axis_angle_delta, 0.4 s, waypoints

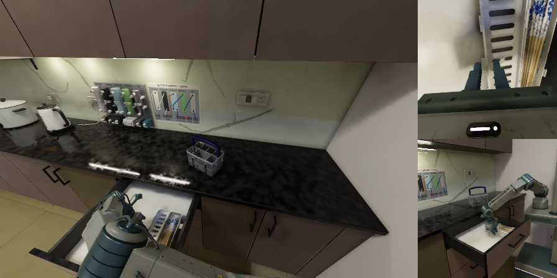R 316 492 730, -6 -38 -92, -16 -91 38, 21. Base. Camera 12 156 1469, 84 6 -54, 7 -100 0

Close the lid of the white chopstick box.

position: 0.2 0.1 -1.7; rotation: 0.61 0.59 -0.53 0.9
base: 0.0 0.0 0.0
